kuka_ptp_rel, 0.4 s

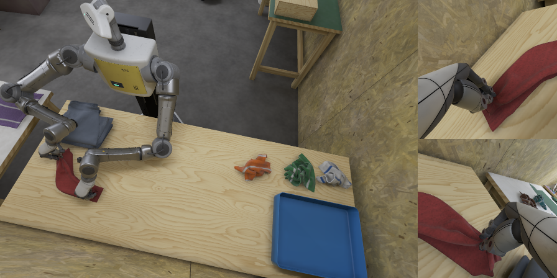R joints 40 60 -62 130 33 -111 127, 534 -319 42, 0 0 -100, 54 -84 0, 0, tips 16 38 136, 25 53 135, 4 55 136, -11 51 132. L joints 51 14 -54 91 23 -79 49, 680 -66 40, -1 0 -100, -94 35 0, 0, tips 20 -55 130, 28 -62 138, 8 -58 137, -11 -51 131. Torso joints 690. Base. Camera 766 507 1150, -43 -1 -90, -17 98 8

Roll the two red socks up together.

R: PTP_REL {A1 1.21, A2 0.11, A3 -4.72, A4 0.41, A5 -0.27, A6 0.83, A7 5.29}
R: GRIP(0.0)
L: PTP_REL {A1 -1.03, A2 -0.25, A3 -0.86, A4 -1.05, A5 -1.36, A6 1.83, A7 0.20}
L: GRIP(0.2)
